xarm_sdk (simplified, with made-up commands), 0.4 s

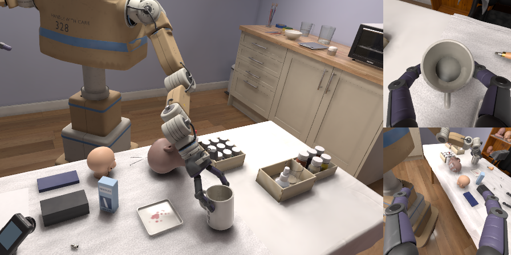R 381 -110 351, -26 87 -41, 95 31 6, 126, tips 0 -74 146, 0 74 147. L 475 688 92, 24 69 -68, 94 -33 -1, 73, tips 0 46 146, 0 -44 147. Camera 1093 707 676, -84 -17 -51, -26 96 11
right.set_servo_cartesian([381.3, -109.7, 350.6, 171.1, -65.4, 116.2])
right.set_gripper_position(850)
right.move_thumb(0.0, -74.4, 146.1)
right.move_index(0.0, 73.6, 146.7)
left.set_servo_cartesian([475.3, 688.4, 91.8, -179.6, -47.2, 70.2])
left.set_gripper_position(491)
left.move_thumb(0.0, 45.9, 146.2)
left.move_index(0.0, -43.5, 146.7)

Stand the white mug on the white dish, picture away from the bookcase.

right.set_servo_cartesian([381.3, -109.9, 350.5, 170.9, -65.4, 116.4])
left.set_servo_cartesian([477.6, 695.3, 90.3, -179.2, -42.6, 70.0])
left.set_gripper_position(391)
left.move_thumb(0.0, 28.4, 144.4)
left.move_index(0.0, -17.0, 142.6)
